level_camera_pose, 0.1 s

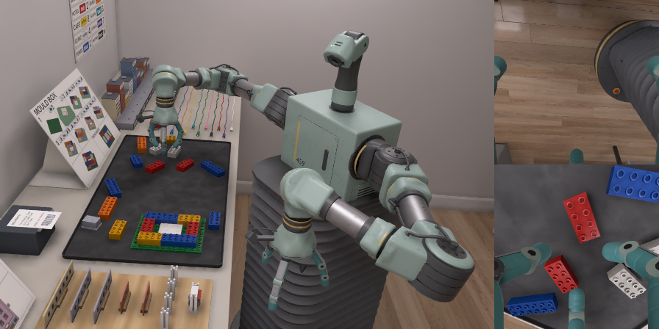R -228 750 1468, 0 100 -4, -5 4 100, 59, tips 0 -37 147, 33 19 147, -32 19 147. L 144 710 783, 0 100 0, -56 0 83, 142, tips 0 82 147, 71 -41 147, -71 -41 147. Base. Camera 843, 4 48 88, 100 -8 0
R443688617500600496495504600059t500500500i500500500m500500500 L536677446500600500444500583142t500500500i500500500m500500500 B500500500

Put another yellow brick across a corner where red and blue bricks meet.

R441688639500600499493501600060m499500500
